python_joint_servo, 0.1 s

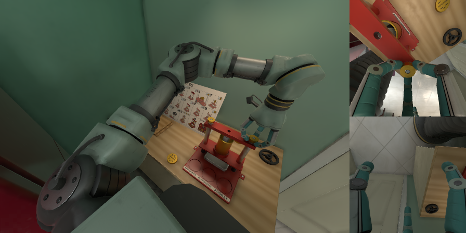R joints 81 59 -67 123 -135 134 127, 399 -289 190, 0 0 -100, 37 93 0, 142, tips 0 -82 147, 71 41 147, -71 41 147. L joints 111 17 -99 91 -104 106 33, 494 41 254, 0 0 -100, 100 -10 0, 24, tips 0 19 146, 17 -11 146, -19 -10 146. Torso joints 310. Base. Head 44 39. Camera 88 57 595, 56 53 -64, 69 -72 0
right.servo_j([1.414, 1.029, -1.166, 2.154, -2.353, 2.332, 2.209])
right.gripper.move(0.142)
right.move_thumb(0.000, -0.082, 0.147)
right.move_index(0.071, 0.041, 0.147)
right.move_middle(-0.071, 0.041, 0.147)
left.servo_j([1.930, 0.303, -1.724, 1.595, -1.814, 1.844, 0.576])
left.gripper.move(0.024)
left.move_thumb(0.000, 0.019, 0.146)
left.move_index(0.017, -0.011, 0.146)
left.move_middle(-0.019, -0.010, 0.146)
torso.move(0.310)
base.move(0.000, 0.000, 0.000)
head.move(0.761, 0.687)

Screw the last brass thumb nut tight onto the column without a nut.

left.servo_j([1.945, 0.304, -1.744, 1.598, -1.789, 1.815, 0.209])
left.gripper.move(0.010)
left.move_thumb(0.000, 0.001, 0.137)
left.move_index(-0.004, 0.005, 0.131)
left.move_middle(0.006, 0.003, 0.131)
